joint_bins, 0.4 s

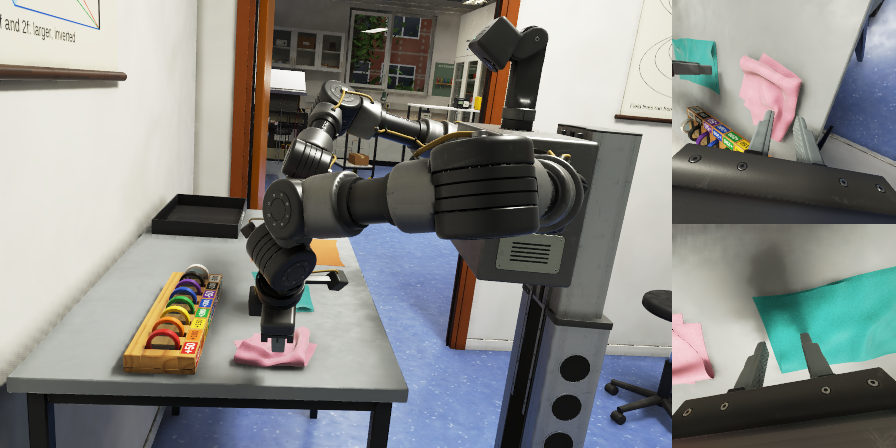R joints 107 -12 -119 85 -60 19 -3, 493 48 32, 1 -2 -100, 18 -98 2, 43. L joints 111 63 -123 110 -47 25 -34, 475 319 70, 3 -55 -84, -6 83 -55, 27. Torso joints 691. Base. Camera 406 1113 464, -1 -97 -25, -100 -1 9

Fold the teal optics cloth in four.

123 127 125 126 129 124 126 100 128 128 128 128 128 128 128 62 128 128 128 128
